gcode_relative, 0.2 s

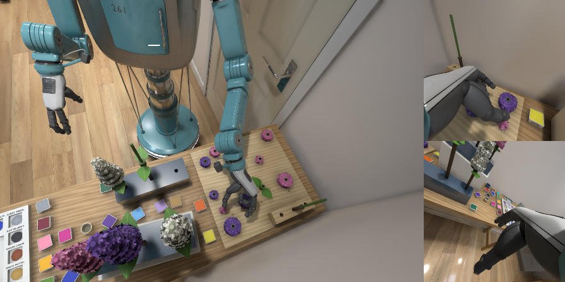R 416 -162 172, 0 0 -100, 100 0 0, 96, tips 15 -12 123, 21 106 124, 4 106 125. L 644 388 81, 66 -22 -72, -31 -95 0, 42, tips 15 -7 124, 15 -86 126, 6 -44 74. Base. Camera 751 249 761, -45 6 -89, -7 99 10

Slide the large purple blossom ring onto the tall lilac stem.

T2 G91 G1 X2.8 Y8.2 Z-5.6 A-0.5 B-0.3 C2.0 S42.3
